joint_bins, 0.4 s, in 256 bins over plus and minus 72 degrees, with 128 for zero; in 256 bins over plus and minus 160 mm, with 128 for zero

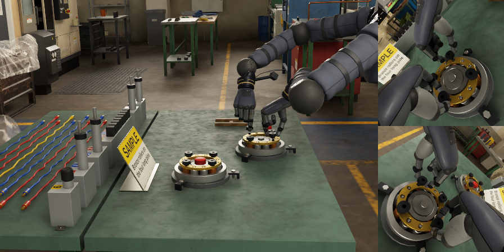R joints 80 17 -104 75 117 -46 -57, 516 43 937, 0 0 -100, -17 98 -1, 10, tips 17 28 124, 18 61 126, 7 45 63, -10 43 56, -22 42 50. L joints 52 40 -86 128 18 -89 87, 421 101 936, 0 1 -100, -100 -1 0, 9, tips 15 -31 124, 15 -63 125, 7 -45 62, -10 -43 56, -22 -42 51. Torso joints 798. Base. Camera 148 1788 1435, 31 -91 -27, -95 -32 -3

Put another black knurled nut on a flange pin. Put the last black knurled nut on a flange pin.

127 127 128 126 127 129 127 0 128 128 128 128 128 128 128 128 128 128 128 128 128 128 128 127 128 127 127 126 129 128 0 128 128 128 128 128 128 128 128 128 128 128 128 128 128 128 128 128 128 128
